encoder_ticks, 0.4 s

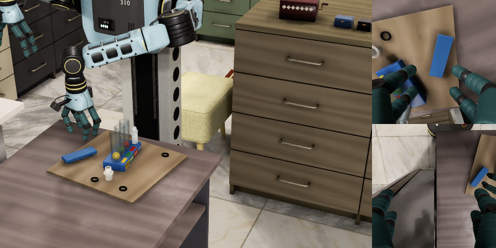R joints 125 35 -106 89 118 -96 -38, 481 -151 319, 0 0 -100, 0 100 0, 112, tips 19 -66 131, 19 66 131, -19 66 131, -19 -67 131. L joints 100 23 -109 83 -77 79 -52, 508 88 108, -5 2 -100, -32 -95 0, 49, tips 19 33 131, 19 -33 131, -19 -32 131, -19 32 131. Torso joints 583. Base. Camera 1844 1011 979, -81 -36 -47, -40 91 0
3474,2443,848,3056,3394,951,1610,112,19,-66,131,19,66,131,-19,66,131,-19,-67,131,3186,2306,803,2989,1173,2941,1458,49,19,33,131,19,-33,131,-19,-32,131,-19,32,131,583,0,0,2048

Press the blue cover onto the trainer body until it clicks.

3474,2443,848,3056,3394,951,1610,112,19,-66,131,19,66,131,-19,66,131,-19,-66,130,3132,2278,789,2977,1113,2869,1364,49,19,33,130,19,-33,131,-19,-32,131,-19,32,131,583,0,0,2048
